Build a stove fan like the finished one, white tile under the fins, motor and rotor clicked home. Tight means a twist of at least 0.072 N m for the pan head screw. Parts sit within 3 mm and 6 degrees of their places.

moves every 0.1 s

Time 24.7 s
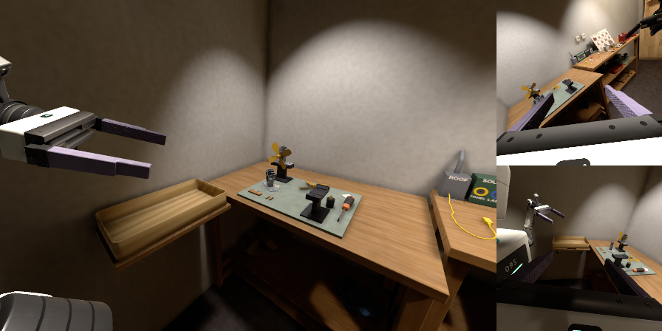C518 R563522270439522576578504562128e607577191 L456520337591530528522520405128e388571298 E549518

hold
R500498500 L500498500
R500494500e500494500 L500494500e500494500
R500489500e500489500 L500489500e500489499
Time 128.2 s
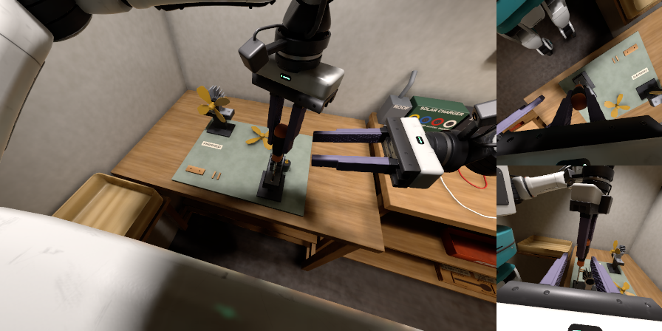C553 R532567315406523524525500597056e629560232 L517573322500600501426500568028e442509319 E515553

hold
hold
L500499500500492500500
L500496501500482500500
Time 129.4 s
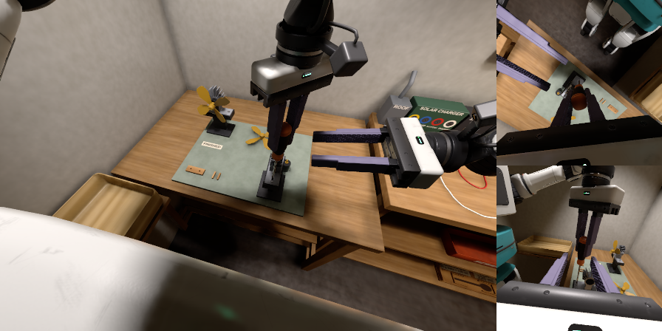C553 R532567315406523524525500597056e629560232 L517572322499600500419500441028e442501315 E515553

L500500500500450500500
L500499500500449500500
L500500499500449500500e502487492
L500500500500450500500
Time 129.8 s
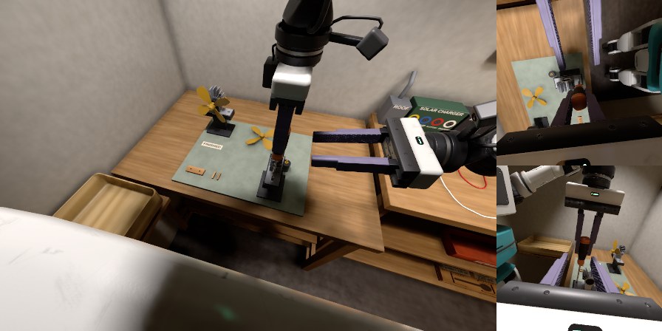C553 R532567315406523524525500597056e629560232 L517572322499600500473500404028e443495312 E515553

L501499500500450500500
L501499500500450500500
L500500500500450500500e503485489
L500501500500455500500
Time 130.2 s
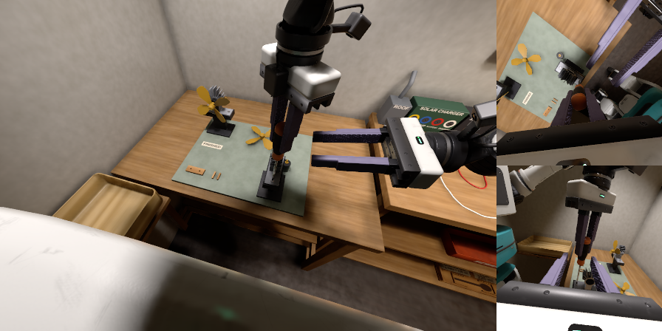C553 R532567315406523524525500597056e629560231 L517572322500600499555500416028e445490309 E515553

L500503500500479500500
L500506500500507500500
L500506500500530500500
L500503499500544500500
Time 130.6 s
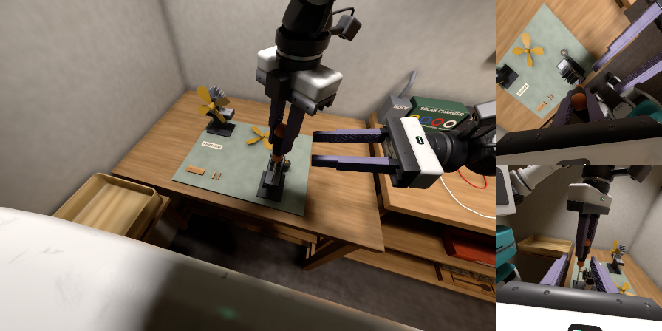C553 R532567315406523524525500597056e629560232 L517574322499600500554500416028e445490309 E515553

L499503500499549500500
L499504500499551500500e495513509
L499504500499551500500e496512508
L499504500500547500500e497513508
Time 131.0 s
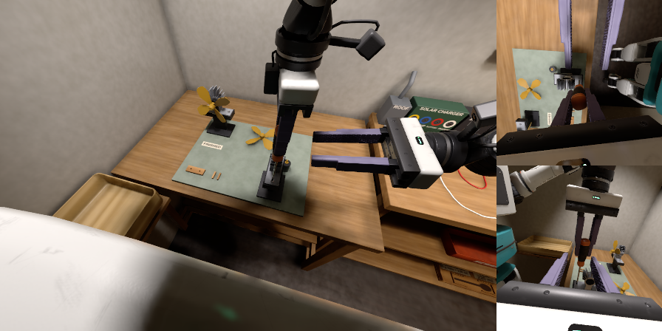C553 R532567315406523524525500597056e629560232 L517574322500600500483500401028e444495313 E515553

L499504500499530500500e498510505
hold
hold
hold
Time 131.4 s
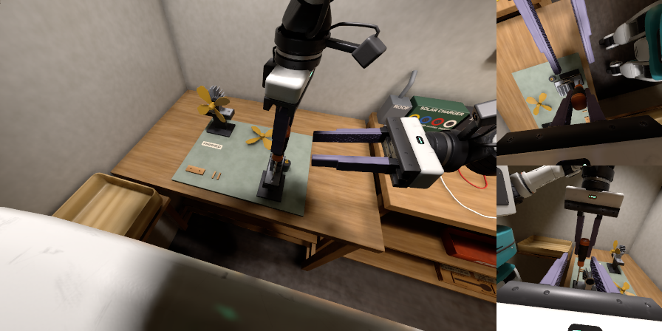C553 R532567315406523524525500597056e629560232 L517573322500600500458500409028e443497314 E515553

L500505500500522500500
L500505500500540500500
L499505500499530500500
L499505500499511500500
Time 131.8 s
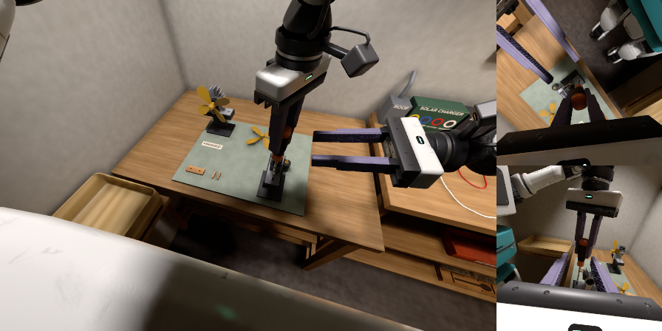C553 R532567315406523524525500597056e629560232 L517573322500600500428500431028e442500315 E515553

hold
hold
L500505500500522500500
L500505500500540500500e500509505
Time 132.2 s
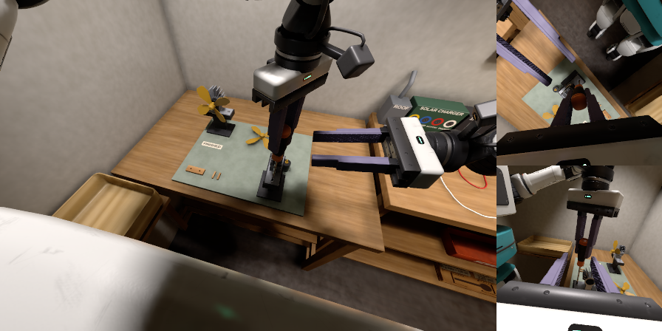C553 R532567315406523524525500597056e629560232 L517573322500600501424500434028e442501316 E515553

L500505501499530500500
hold
L499505500500502500500
hold
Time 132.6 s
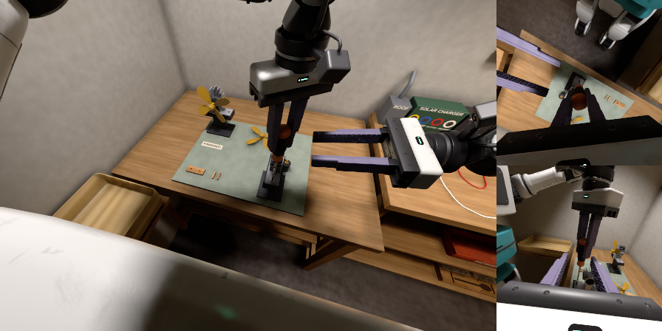C553 R532567315406523524525500597056e629560232 L517574322500600501407500464028e442502317 E515553

hold
L500505500500521500500
L500505501500539500500
L500505501500530500500
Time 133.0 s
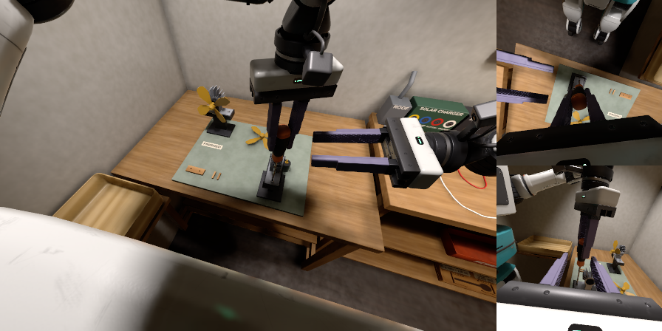C553 R532567315406523524525500597056e629560232 L517574322500600501400500492028e442504318 E515553

hold
L500505500500503500500
hold
hold
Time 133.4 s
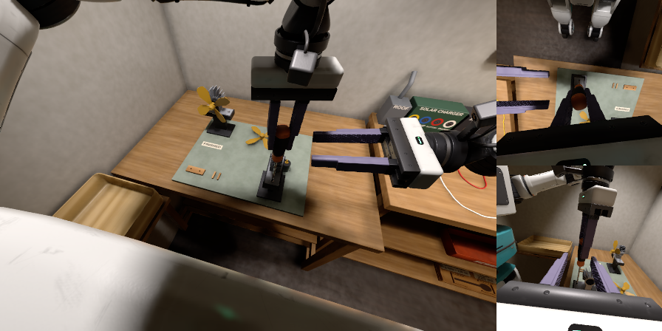C553 R532567315406523524525500597056e629560232 L517574322500600501400500502028e442505318 E515553

L500505501500521500500
L500505501500539500500e500507503
L500505501500529500500
L500505500500511500500
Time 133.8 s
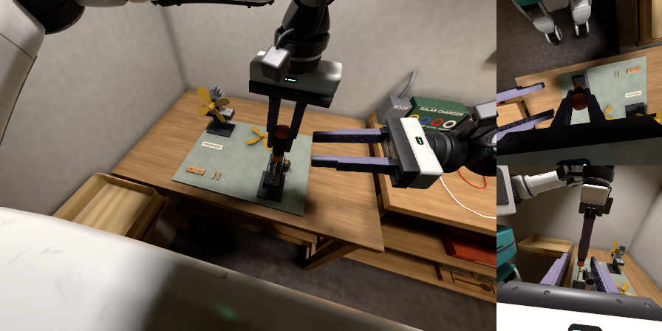C553 R532567315406523524525500597056e629560232 L517574322500600500407500537028e442507318 E515553

hold
hold
L500505500500522500500
L500505500500540500500
